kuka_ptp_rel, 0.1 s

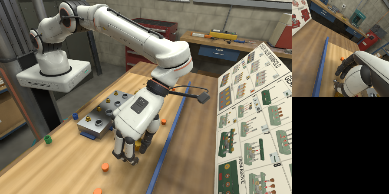R joints 27 60 43 -70 105 72, 648 -457 57, -1 0 -100, -61 -80 1, 19, tips 22 46 176, 34 86 178, 9 87 178, -14 57 94, -30 56 85. Torso joints 514. Base. Camera 694 -722 454, -10 81 -58, 99 16 6

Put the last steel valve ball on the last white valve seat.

PTP_REL {A1 0.02, A2 0.40, A3 0.06, A4 0.21, A5 -0.52, A6 0.50}
GRIP(18.4)
